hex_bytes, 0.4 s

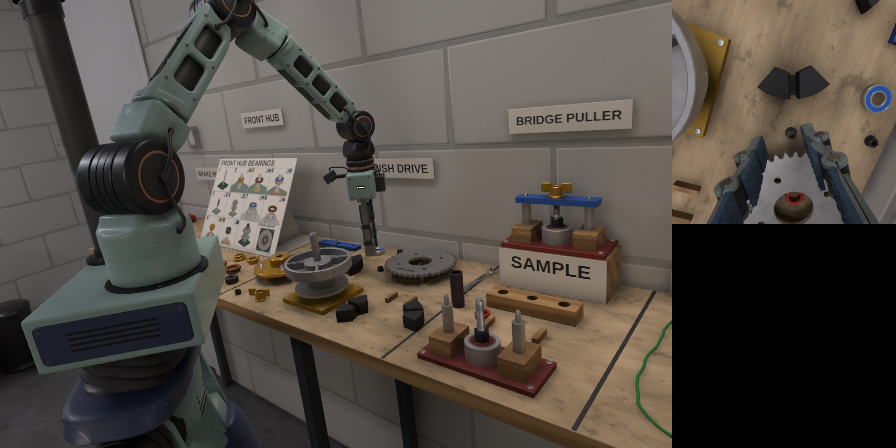R 33 358 1056, 0 100 6, 17 -6 98, 40. Base. Camera 436, -4 27 96, 99 14 0

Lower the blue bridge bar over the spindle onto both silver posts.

AA2BEB85A7D47D5B44B5E800800800
